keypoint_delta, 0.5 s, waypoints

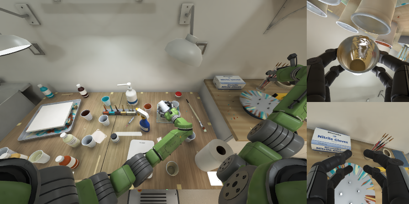R 698 330 514, 36 50 79, 88 -47 -10, 22, tips 18 -19 146, 18 19 146, -18 19 146, -18 -19 146. L 78 602 489, -39 30 87, -80 35 -48, 49, tips 18 33 146, 18 -32 147, -18 -30 146, -18 30 146. Base. Head 0 48. Camera 751, 0 74 67, 100 0 0

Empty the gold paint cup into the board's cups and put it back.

R499499500505499499497503500t500500500i500500500m500500500r500500500 L500500500511495507488505493t500497500i500506499m500503500r500497500 B499500500 E501499
